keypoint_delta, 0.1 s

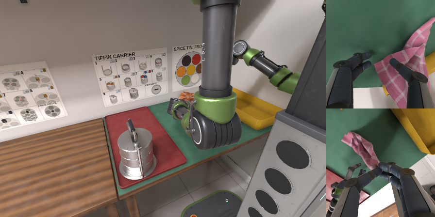R 297 359 784, 0 100 0, 96 0 -28, 0, tips 0 -5 141, 12 4 144, -12 3 143. L 163 522 741, 44 87 24, 28 -39 88, 40, tips 0 29 146, 12 -28 147, -12 -28 146. Base. Camera 570, -2 50 87, 100 4 0

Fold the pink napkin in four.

R500500500t500511494i500491495m500492496 L501501499500500497503497505t500497500i500503500m500503500
